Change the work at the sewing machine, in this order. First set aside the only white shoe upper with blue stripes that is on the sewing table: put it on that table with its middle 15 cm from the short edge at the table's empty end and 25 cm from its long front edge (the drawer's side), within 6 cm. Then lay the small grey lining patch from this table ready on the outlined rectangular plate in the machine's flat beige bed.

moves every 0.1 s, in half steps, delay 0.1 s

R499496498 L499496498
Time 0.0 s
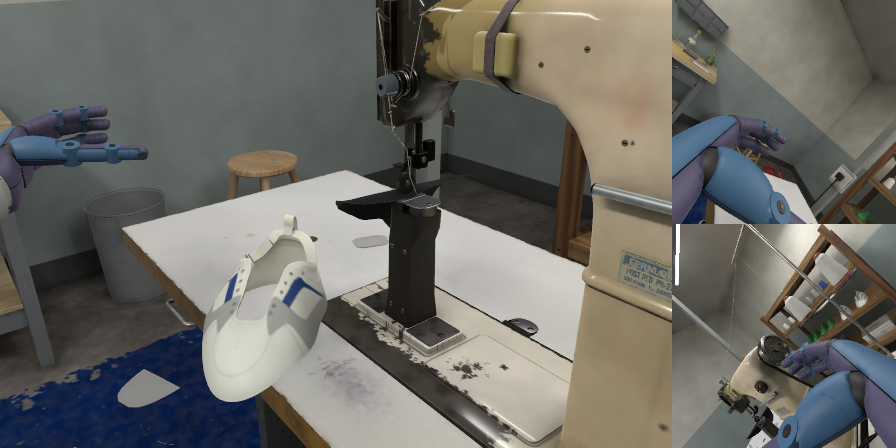C523 R562527280439488578579494561116t515473639i523611642m506611642r489611637e571627142 L437543416581500559558510419116t515527639i523389642m506389642r489389637e403655310

L494498501495500504500t500497501i500504500m500504500r500504500
L486500504490498511500t500494502i500507500m500507500r500507500
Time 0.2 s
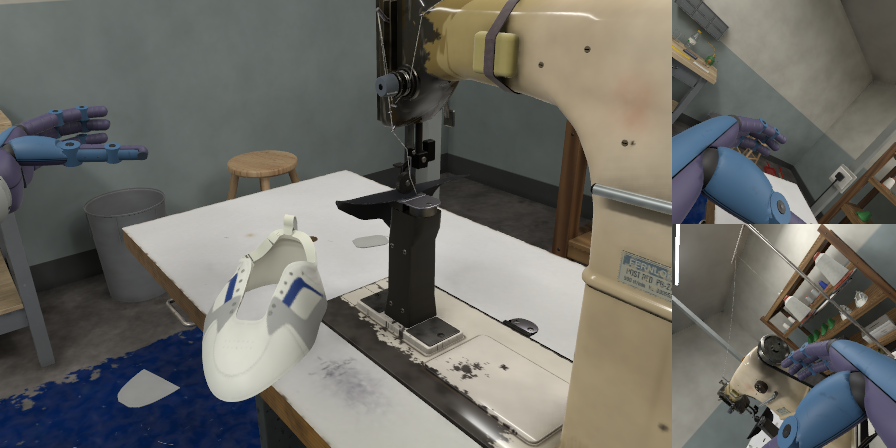C523 R562527280439488578579494561116t515473639i523611642m506611642r489611637e571627142 L437543416581501558558510419116t515527639i523389642m506389642r489389637e403655310

L486508508482496519500t500491502i500510500m500510500r500510500
L495518509477496523500t500490501i500510500m500510500r500510500
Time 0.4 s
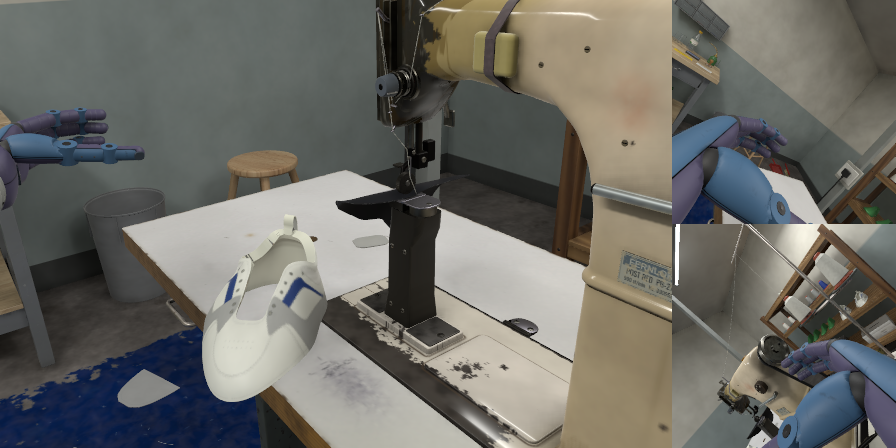C523 R562527280439488578579494561116t515473639i523611642m506611642r489611637e571626142 L436544417580507559558509419112t515522640i523395642m506395642r489394637e400654312

L513532505472496527500t500492503i500510500m500511500r500510500
R499498498 L534544498471496528500t500491501i500510500m500511500r500510500
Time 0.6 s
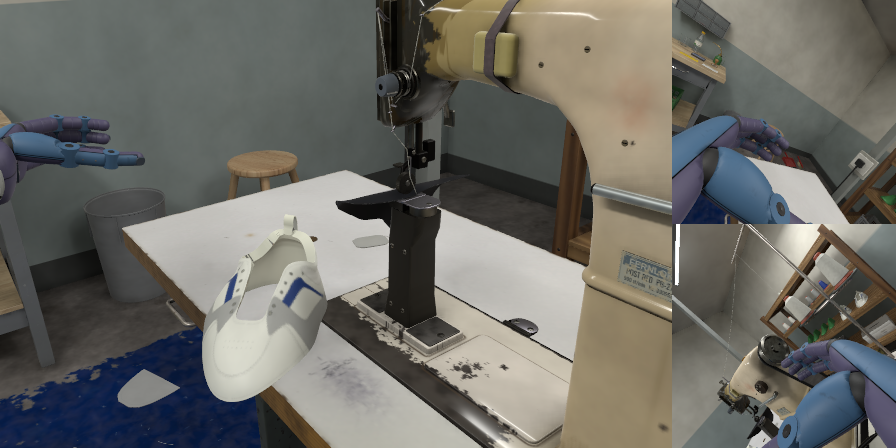C523 R562527280439488578579494561116t515473639i523611642m506611642r489611637e571626142 L436547418578519559559507419099t515515641i523402642m506402642r490401637e396651317

L556554493472496527500t500489500i500511500m500511500r500511500e478486525
L571564489475496524500t500495498i500511500m500510500r500511500e491492515
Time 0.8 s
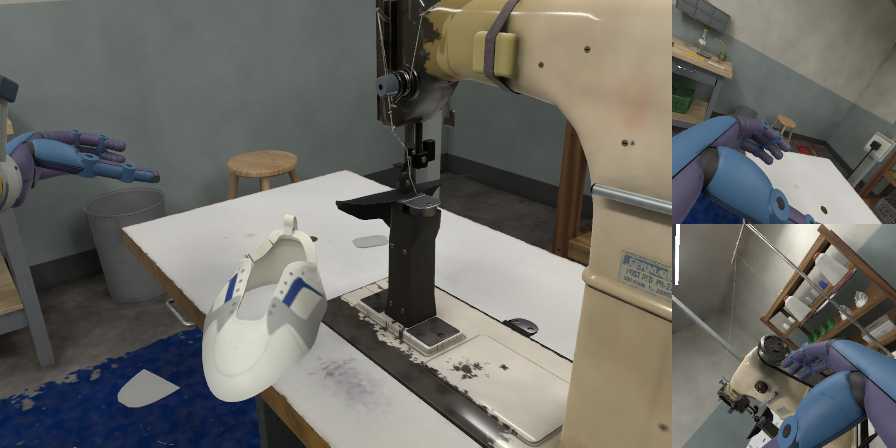C523 R562527280439488578579494561116t515473639i523611642m506611642r489611637e571626142 L440553418575533557560504420086t515509643i523409642m506409642r490408637e393649321

L581568485479496522500t500497499i500505500m500505500r500505500e505498507
L586566483480498519500t500496500i500505500m500505500r500505500e517502504
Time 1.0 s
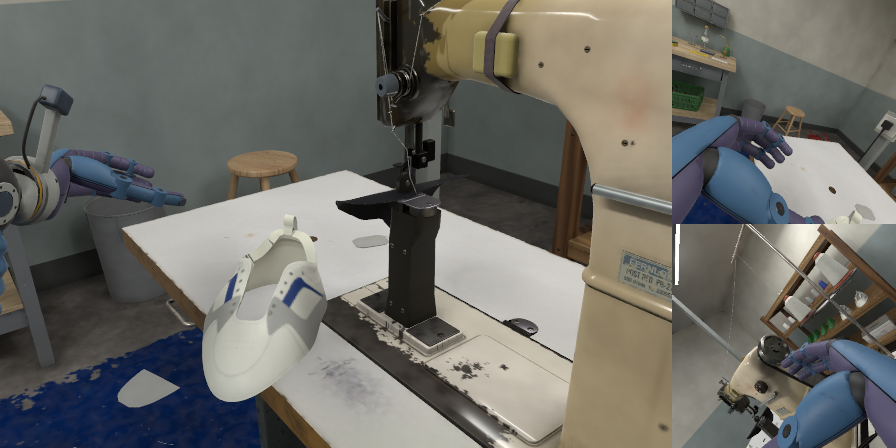C523 R562527280439488578579494561116t515473639i523611642m506611642r489611637e571626142 L448562417571544555561502421075t515506642i523416642m506416642r490415637e392648322

L578556484485500515500t500492499e519502503
L564546486488500512500t500492500e518504501
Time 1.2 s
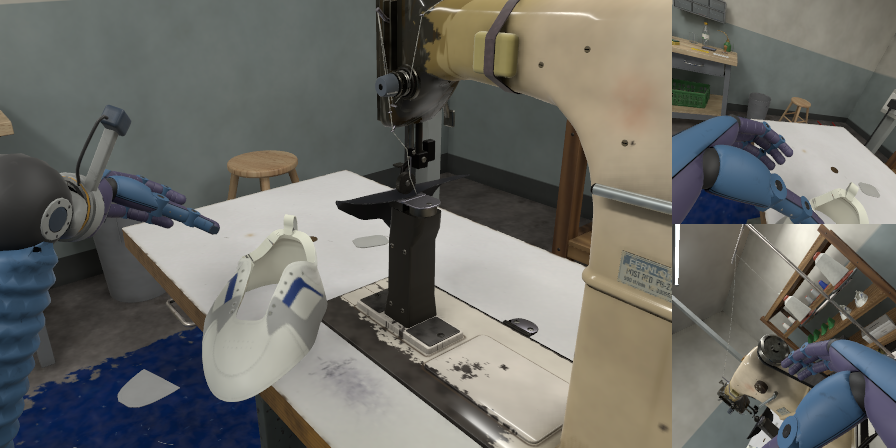C523 R562527280439488578579494561116t515473639i523611642m506611642r489611637e571627142 L457569415567552553561501421072t515505643i523418642m506418642r490417637e393649322

L541530489492500508500t500498501i500504500m500502500e513504501
L519508494t500489502i499509499m500505499e507500501
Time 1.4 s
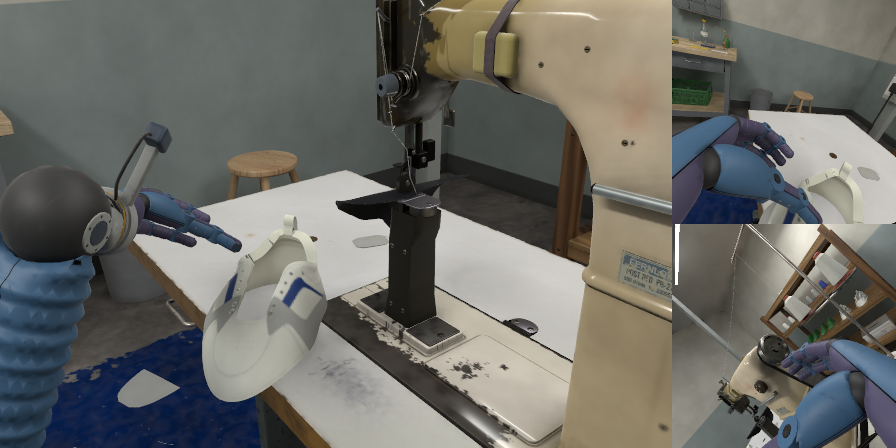C523 R562527280439488578579494561116t515473639i523611642m506611642r489611637e571627142 L463574414565557551562500421066t515500643i523419642m506419642r490418637e395649322

Lt500499500i500499500m500499500
Lt500494501i500501500m500501500
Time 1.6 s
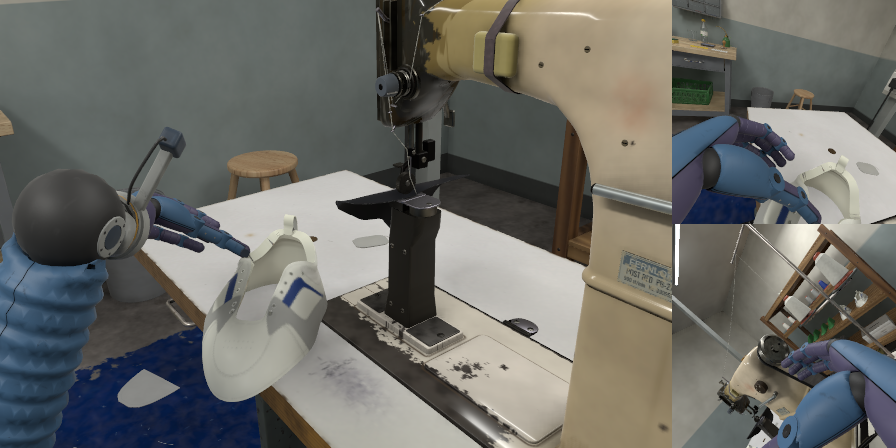C523 R562527280439488578579494561116t515473639i523611642m506611642r489611637e571627142 L464575414564557551562500421057t515495644i522425642m506422642r490418637e396649323

Lt500504499i501495501m500497501
Lt500503499i500497500m500499500
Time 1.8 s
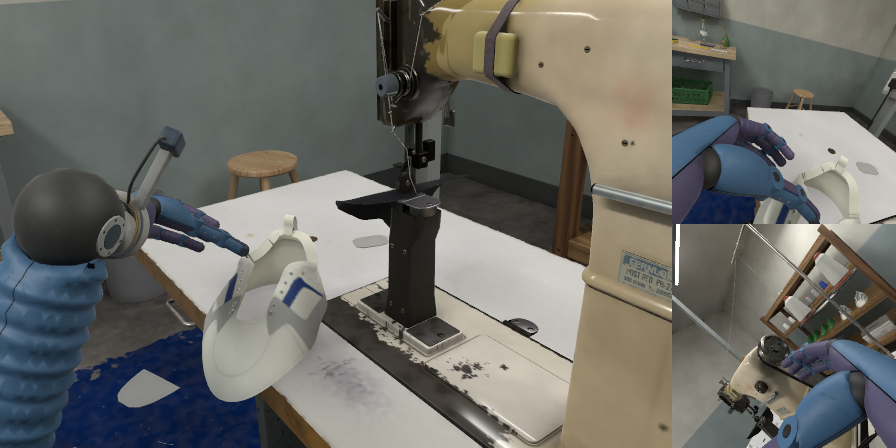C523 R562527280439488578579494561116t515473639i523611642m506611642r489611637e571626142 L464575414564557550562500421058t515495644i523422642m506421642r490418637e396649323

hold
L497494497
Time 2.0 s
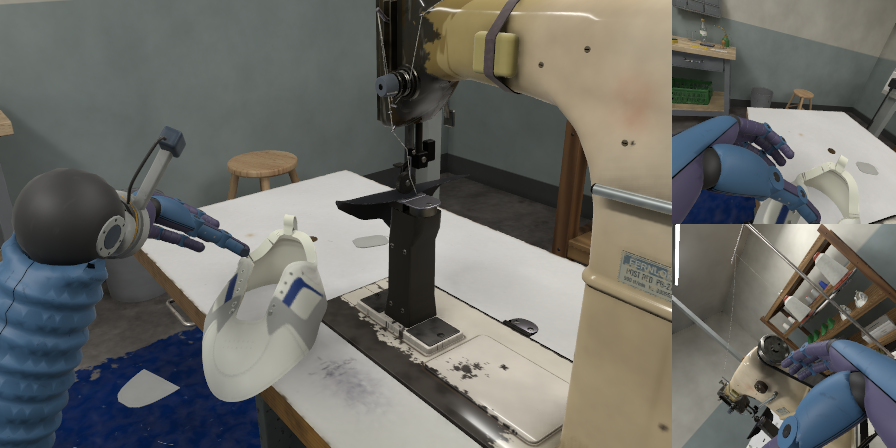C523 R562527280439488578579494561116t515473639i523611642m506611642r489611637e571627142 L464575414564557550561500421063t515498643i523420642m506419642r490418637e396649323

hold
hold
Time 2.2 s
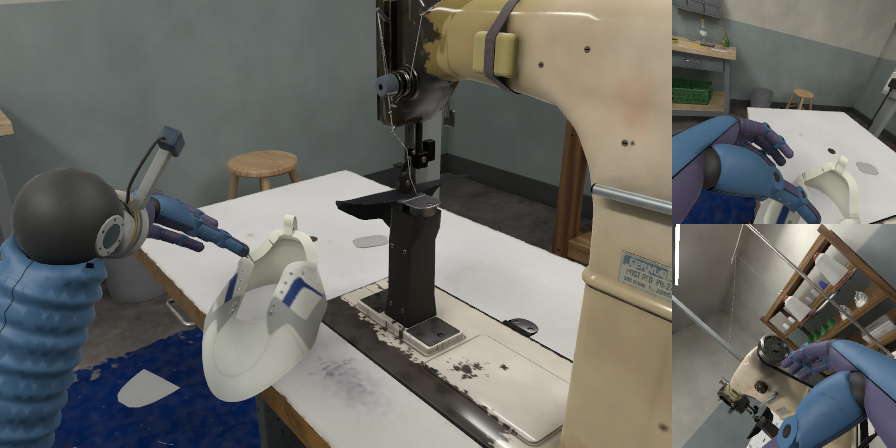C523 R562527280439488578579494561116t515473639i523611642m506611642r489611637e571627142 L464575413564557550561500421064t515498643i523419642m506419642r490418637e396649323

L499494498
hold
L499496498
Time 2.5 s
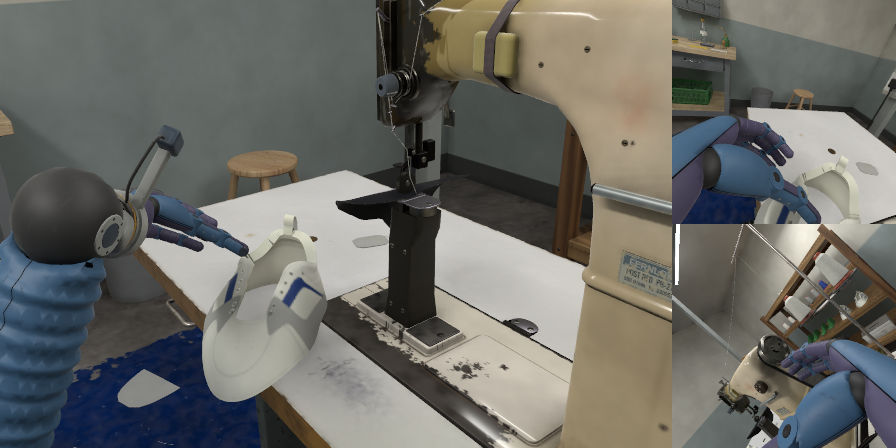C523 R562527280439488578579494561116t515473639i523611642m506611642r489611637e571627142 L464575413565557550561500421064t515498643i523419642m506419642r490418637e396649323

L500500500t500499500i500502500m500502500r500502500
L503518503t500495500i500505500m500505500r500505500
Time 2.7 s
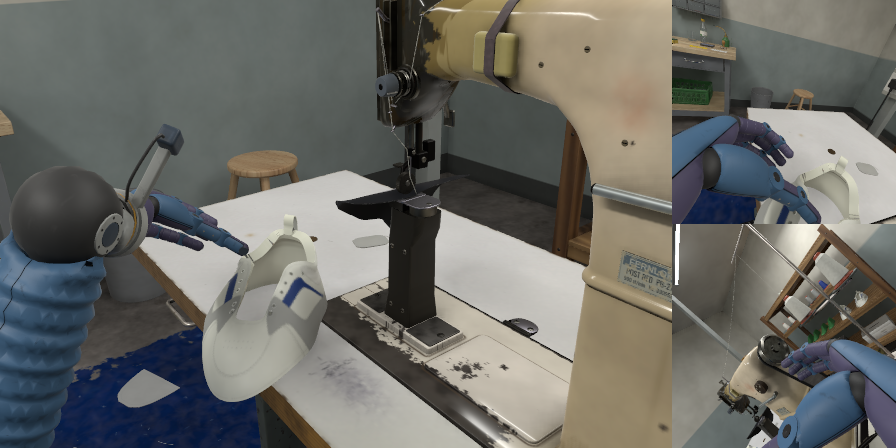C523 R562527280439488578579494561116t515473639i523611642m506611642r489611637e571627142 L464574413565557550561500421064t515498643i523419642m506419642r490418637e396649323

L506538508t500492501i500508500m500508500r500508500
L510556513500498500500t500490501i500510500m500510500r500510500e489518450
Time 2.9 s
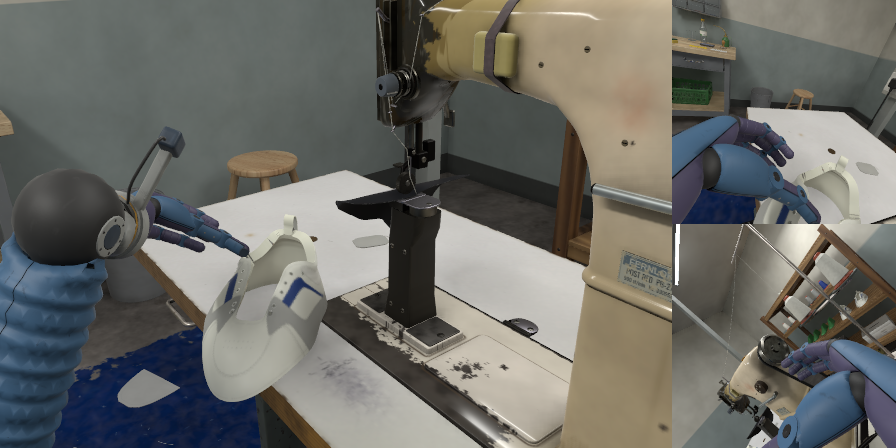C523 R562527280439488578579494561116t515473639i523611642m506611642r489611637e571626142 L464576414565557550561500421060t515497643i523421642m506422642r490421637e396650322

L511562515t500495500i500506500m500505500r500505500e489516448
L509552511t500495500i500505500m500505500r500505500e492514456
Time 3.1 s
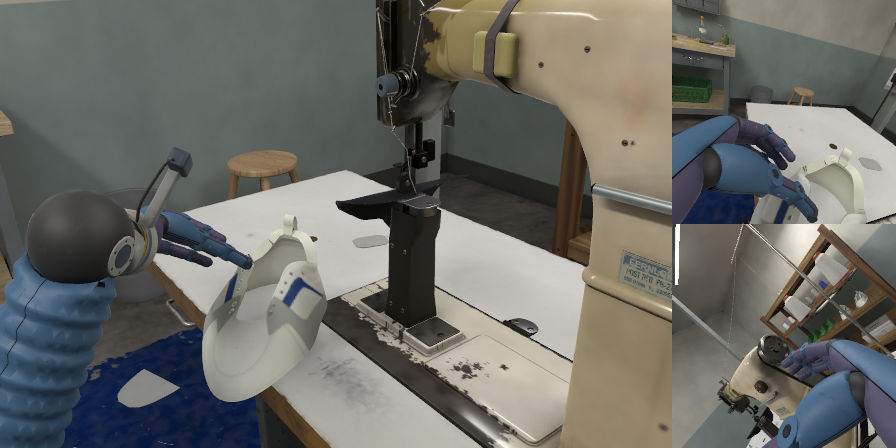C523 R562527280439488578579494561116t515473639i523611642m506611642r489611637e571627142 L465582415564557551562500421048t515490644i523427642m506428642r490427637e395651317

L506536508t500499500i500501500m500501500r500504500e497510468
L505526507t500490501i500506499m500503499r500507500e499506478
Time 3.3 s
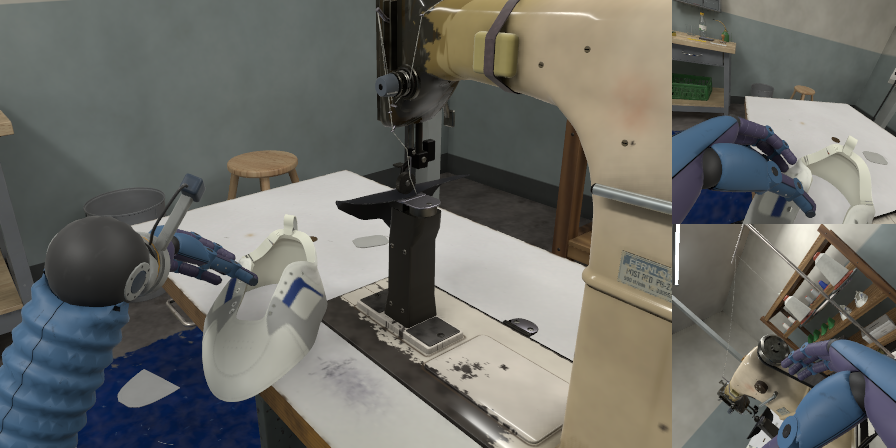C523 R562527280439488578579494561116t515473639i523611642m506611642r489611637e571626142 L466588417564558551562500422041t515487644i523431642m506431642r490430637e394653312

L502524506499498498500t500498500i500501500m500501500r500501500e498506481
L502514504t500494501i500503500m500502500r500502500e499504487
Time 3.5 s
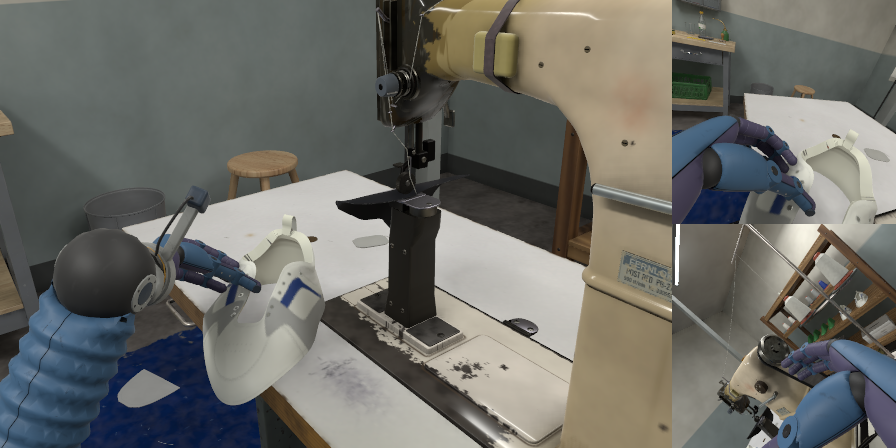C523 R562527280439488578579494561116t515473639i523611642m506611642r489611637e571626142 L467591418564557551562500422038t515485644i523433642m506432642r490433637e394653310

Lt500485500i499507498m500505499r500504500e500502496
Lt501478500i499511497m500506498
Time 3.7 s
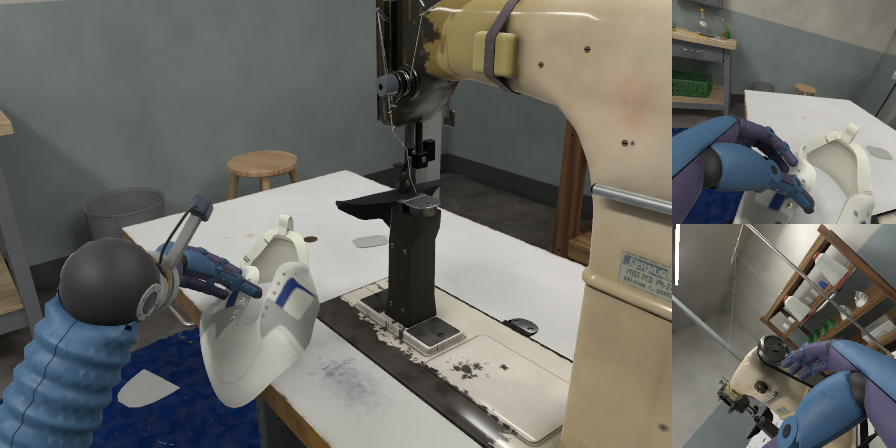C523 R562527280439488578579494561116t515473639i523611642m506611642r489611637e571627142 L467594418564557551563500422035t515484645i523434642m506433642r490433638e393654308

L499498498t501484500i499507498m500505499r500505500
Lt501492500i500504500m500505500r500508499
